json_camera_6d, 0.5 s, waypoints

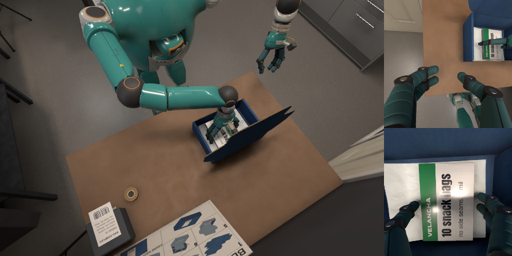R 133 21 846, 7 53 84, -88 43 -20, 112, tips 0 -65 145, 12 63 147, -12 64 146. L 306 -242 802, -3 71 70, -90 29 -33, 35, tips 0 27 146, 12 -26 147, -12 -25 147. Base. Camera 808, 1 -40 -92
{"right": {"position": [0.133, 0.021, 0.846], "rotation": [0.466, 0.730, -0.499, -0.882, 0.429, -0.196], "gripper": 0.112, "thumb": [0.000, -0.065, 0.145], "index": [0.012, 0.063, 0.147], "middle": [-0.012, 0.064, 0.146]}, "left": {"position": [0.306, -0.242, 0.802], "rotation": [0.442, 0.639, -0.630, -0.896, 0.293, -0.332], "gripper": 0.035, "thumb": [0.000, 0.027, 0.146], "index": [0.012, -0.026, 0.147], "middle": [-0.012, -0.025, 0.147]}, "base": [0.000, 0.000, 0.000]}

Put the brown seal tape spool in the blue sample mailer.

{"right": {"position": [0.130, 0.001, 0.800], "rotation": [0.466, 0.730, -0.499, -0.882, 0.429, -0.196], "gripper": 0.112, "thumb": [0.000, -0.066, 0.145], "index": [0.012, 0.064, 0.147], "middle": [-0.012, 0.064, 0.146]}, "left": {"position": [0.306, -0.242, 0.802], "rotation": [0.442, 0.639, -0.630, -0.896, 0.293, -0.332], "gripper": 0.036, "thumb": [0.000, 0.027, 0.146], "index": [0.012, -0.026, 0.147], "middle": [-0.012, -0.026, 0.147]}, "base": [0.000, 0.000, 0.000]}
